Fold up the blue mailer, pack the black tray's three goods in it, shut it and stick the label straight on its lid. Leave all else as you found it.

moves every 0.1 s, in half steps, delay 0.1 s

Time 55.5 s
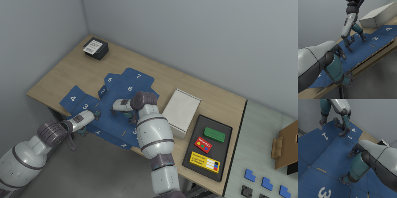C557 R480744376499600501411499545055t522506652i522608654m509554591e530686258 L446737359512597519445522420036t524481639i524405640m508446593e344726252

L543474584488500506500t499496498
L543498584
L539516577
L529532562t499497499
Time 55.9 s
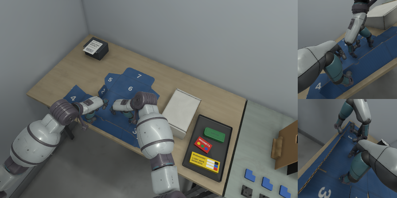C557 R480744376499600501411499545055t522506652i521608654m509554591e530686258 L454733374508599511444514418034t523480638i524405640m508446593e357725273

L520532544t499497499
L512522523
L505512504
L491492478
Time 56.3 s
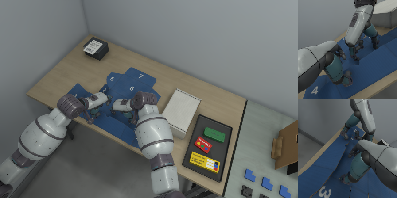C557 R480744375499600501411499545055t520506652i521608654m509554591e530686259 L457736381508599511444513418033t522479637i524405640m508446593e361723279

L476474454
L463460440t502500501
L456452444
L447448462
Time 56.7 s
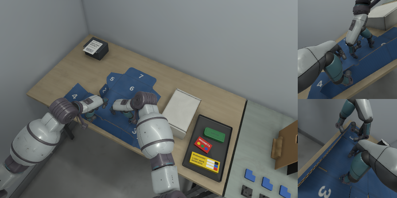C557 R480744376499600501411499545055t521507652i521609654m509554591e530686259 L452730371508599511444514418032t523478637i524405640m508446593e357724274

L448452477t501500501
L467470492t500501501
L487492497
hold
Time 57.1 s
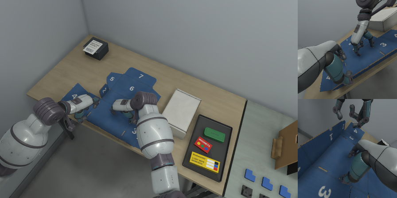C557 R480744376499600501411499545055t521506652i521608654m509554591e530686259 L443721367508599512444514418033t524478639i524405640m508446593e350724272

L503504501
hold
L499504503t500499497i500500498
R497506495499512503500 L477510494504506500500t500496495i501504495
R489476492499526503500 L447516484509512500500t500493495i501507495
